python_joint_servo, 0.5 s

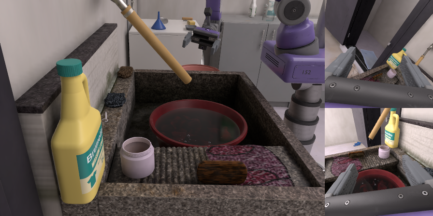R joints 102 26 -10 136 93 92 -9, 127 -516 375, 92 -36 -16, -34 -93 15, 94. L joints -34 15 -17 133 139 46 32, 467 -59 589, 66 -75 -7, -69 -64 33, 94. Torso joints 257. Camera 1087 -647 612, -89 1 -45, -1 100 2
right.servo_j([1.788, 0.461, -0.171, 2.372, 1.615, 1.606, -0.160])
right.gripper.move(0.094)
left.servo_j([-0.594, 0.266, -0.304, 2.318, 2.419, 0.812, 0.553])
left.gripper.move(0.094)
torso.move(0.257)

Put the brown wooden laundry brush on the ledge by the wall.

right.servo_j([1.584, 0.257, -0.172, 2.372, 1.614, 1.151, 0.032])
